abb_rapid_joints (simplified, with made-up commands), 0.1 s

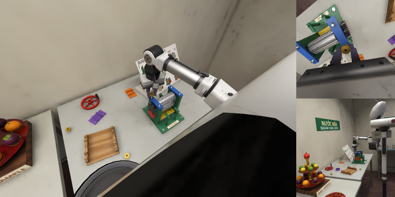R joints 98 94 -80 113 98 -97 -151, 575 -300 217, 0 1 -100, 25 97 1, 26. Torso joints 677. Base. Head -34 49. Camera 235 -44 666, 55 -37 -75, -56 -83 0
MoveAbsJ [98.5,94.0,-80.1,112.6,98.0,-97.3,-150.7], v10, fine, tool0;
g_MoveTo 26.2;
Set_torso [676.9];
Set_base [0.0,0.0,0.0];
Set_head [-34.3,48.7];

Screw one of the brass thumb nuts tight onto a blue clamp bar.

MoveAbsJ [98.7,94.3,-80.8,112.9,97.9,-96.3,-150.7], v50, fine, tool0;
g_MoveTo 0.0;
Set_torso [673.9];
Set_base [-0.1,-0.2,0.0];
